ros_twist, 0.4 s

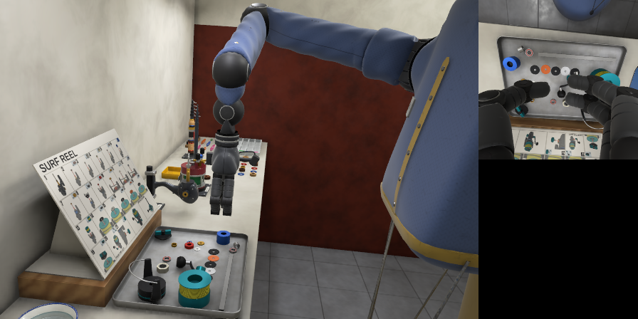R 562 -97 178, 0 0 -100, -12 99 0, 24, tips 0 -24 160, 15 22 161, -15 22 161. Base. Camera 376 808 578, 16 -95 -27, -98 -18 7

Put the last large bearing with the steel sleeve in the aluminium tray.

twist: {linear: {x: 0.000, y: 0.000, z: 0.000}, angular: {x: 0.00, y: 0.00, z: 0.00}}
gripper: {position: 0.149}
thumb: {thumb_x: 0.000, thumb_y: -0.153, thumb_z: 0.040}
index: {index_x: 0.000, index_y: 0.162, index_z: 0.038}
middle: {middle_x: 0.000, middle_y: 0.162, middle_z: 0.038}
cmd_vel: {linear: {x: 0.000, y: 0.000}, angular: {z: 0.000}}
